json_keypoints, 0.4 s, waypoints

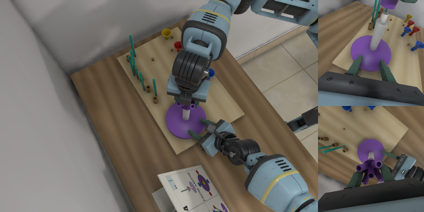R 585 -207 178, 0 0 -100, -83 56 0, 47. L 560 -156 49, 33 -71 -62, -91 -41 0, 50. Base. Camera 738 106 973, -8 -38 -92, -94 33 -6
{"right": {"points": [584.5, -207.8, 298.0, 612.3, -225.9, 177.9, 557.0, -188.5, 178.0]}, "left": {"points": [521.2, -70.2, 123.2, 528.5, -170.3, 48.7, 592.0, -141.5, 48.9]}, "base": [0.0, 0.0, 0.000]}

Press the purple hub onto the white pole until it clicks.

{"right": {"points": [584.3, -207.7, 278.0, 608.0, -223.0, 158.0, 561.4, -191.5, 158.0]}, "left": {"points": [521.7, -72.1, 110.0, 528.2, -170.2, 32.8, 591.6, -141.2, 32.9]}, "base": [-0.1, 0.5, 0.000]}
